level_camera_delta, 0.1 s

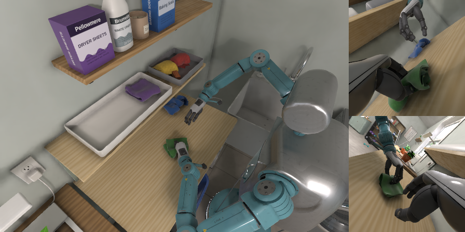R 122 835 700, -26 93 -27, -65 -37 -67, 39, tips 15 20 124, 21 74 126, 4 74 125. L 50 905 552, -16 86 48, 27 50 -82, 9, tips 15 -39 122, 21 -62 125, 4 -63 125. Base. Camera 1787, 2 75 66, 100 -3 0

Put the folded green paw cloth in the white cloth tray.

R499500502500501500501t500500500i500500500m500500500 L500499500500500500491t502482492i499516494m500507497
